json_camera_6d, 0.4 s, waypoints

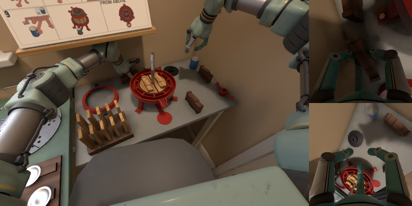R 182 -282 625, -14 32 94, 36 90 -25, 41, tips 0 -29 146, 25 14 147, -25 15 147. L -146 -173 749, 22 23 95, 55 77 -31, 16, tips 0 23 145, 5 -11 139, -6 -11 140. Base. Head -11 51. Camera 523, 0 -62 -78
{"right": {"position": [0.182, -0.282, 0.625], "rotation": [0.921, -0.307, 0.240, 0.364, 0.898, -0.248], "gripper": 0.041, "thumb": [0.000, -0.029, 0.146], "index": [0.025, 0.014, 0.147], "middle": [-0.025, 0.015, 0.147]}, "left": {"position": [-0.146, -0.173, 0.749], "rotation": [0.803, -0.594, -0.040, 0.555, 0.771, -0.313], "gripper": 0.016, "thumb": [0.000, 0.023, 0.145], "index": [0.005, -0.011, 0.139], "middle": [-0.006, -0.011, 0.140]}, "base": [0.000, 0.000, 0.000], "head": [-0.195, 0.891]}

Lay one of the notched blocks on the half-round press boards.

{"right": {"position": [0.182, -0.282, 0.625], "rotation": [0.921, -0.308, 0.239, 0.365, 0.898, -0.247], "gripper": 0.041, "thumb": [0.000, -0.029, 0.146], "index": [0.025, 0.015, 0.147], "middle": [-0.025, 0.015, 0.147]}, "left": {"position": [-0.159, -0.154, 0.709], "rotation": [0.888, -0.459, 0.033, 0.460, 0.888, -0.013], "gripper": 0.001, "thumb": [0.000, -0.007, 0.126], "index": [-0.006, 0.009, 0.127], "middle": [0.007, 0.010, 0.126]}, "base": [0.000, 0.000, 0.000], "head": [-0.194, 0.891]}
